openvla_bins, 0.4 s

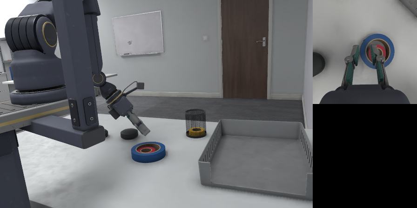R -43 88 862, 65 74 19, 25 2 -97, 28. Camera 349, -8 -97 -23

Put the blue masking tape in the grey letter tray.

128 138 130 128 128 127 73
